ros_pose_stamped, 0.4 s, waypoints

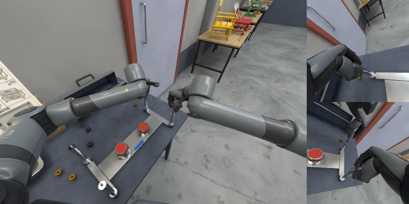R 536 -46 163, 1 1 -100, 88 47 1, 20, tips 17 26 124, 25 63 125, 6 63 124, -14 43 57. L 634 112 152, 2 2 -100, -100 4 -2, 14, tips 16 -31 123, 25 -60 124, 6 -62 124, -14 -43 57. Base. Camera 130 9 604, 70 8 -71, 12 -99 0
right_pose: {position: {x: 0.5360, y: -0.0456, z: 0.1634}, orientation: {x: -0.514, y: -0.858, z: -0.007, w: 0.000}}
right_gripper: {position: 0.0203}
right_thumb: {thumb_x: 0.0169, thumb_y: 0.0262, thumb_z: 0.1240}
right_index: {index_x: 0.0250, index_y: 0.0634, index_z: 0.1248}
right_middle: {middle_x: 0.0056, middle_y: 0.0626, middle_z: 0.1242}
right_ring: {ring_x: -0.0136, ring_y: 0.0430, ring_z: 0.0566}
left_pose: {position: {x: 0.6339, y: 0.1118, z: 0.1517}, orientation: {x: -0.693, y: 0.721, z: 0.000, w: 0.014}}
left_gripper: {position: 0.0136}
left_thumb: {thumb_x: 0.0160, thumb_y: -0.0312, thumb_z: 0.1226}
left_index: {index_x: 0.0247, index_y: -0.0603, index_z: 0.1242}
left_middle: {middle_x: 0.0056, middle_y: -0.0622, middle_z: 0.1242}
left_ring: {ring_x: -0.0136, ring_y: -0.0431, ring_z: 0.0568}
base: {forward: 0.0000, left: 0.0000, turn_left: 0.000}

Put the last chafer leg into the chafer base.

right_pose: {position: {x: 0.5362, y: -0.0456, z: 0.1871}, orientation: {x: -0.514, y: -0.858, z: -0.006, w: 0.001}}
right_gripper: {position: 0.0328}
right_thumb: {thumb_x: 0.0169, thumb_y: 0.0223, thumb_z: 0.1232}
right_index: {index_x: 0.0255, index_y: 0.0705, index_z: 0.1249}
right_middle: {middle_x: 0.0056, middle_y: 0.0707, middle_z: 0.1242}
right_ring: {ring_x: -0.0134, ring_y: 0.0410, ring_z: 0.0649}
left_pose: {position: {x: 0.6346, y: 0.1116, z: 0.1505}, orientation: {x: -0.693, y: 0.721, z: 0.000, w: 0.014}}
left_gripper: {position: 0.0001}
left_thumb: {thumb_x: 0.0199, thumb_y: -0.0565, thumb_z: 0.1126}
left_index: {index_x: 0.0238, index_y: -0.0471, index_z: 0.1194}
left_middle: {middle_x: 0.0056, middle_y: -0.0478, middle_z: 0.1178}
left_ring: {ring_x: -0.0135, ring_y: -0.0432, ring_z: 0.0568}
